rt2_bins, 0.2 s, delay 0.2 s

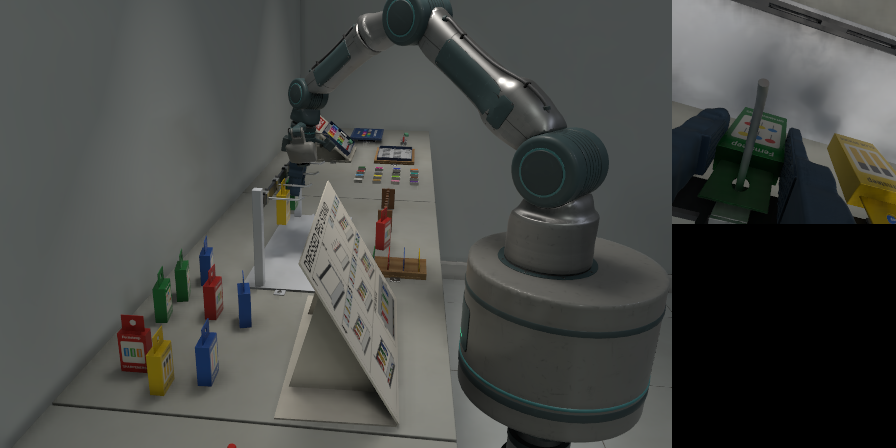R 638 -338 149, 15 2 -99, -15 99 0, 49. Base. Camera 127 1090 611, 25 -90 -34, -96 -27 1

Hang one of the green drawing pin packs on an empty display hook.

0 128 128 129 128 128 128 77 128 128 128
